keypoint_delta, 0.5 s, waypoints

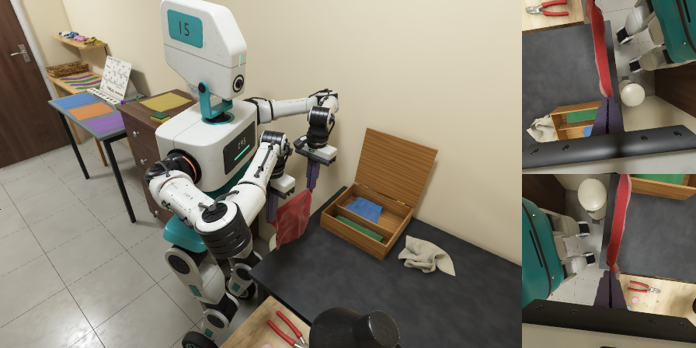R 28 631 668, -1 100 0, 74 1 -67, 2. L 176 631 827, -1 100 0, -74 -1 67, 2. Base. Camera 883, 0 58 82, 100 0 0

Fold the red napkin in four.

R500516500503500497497500503 L499516499505500498498500504 B500500500
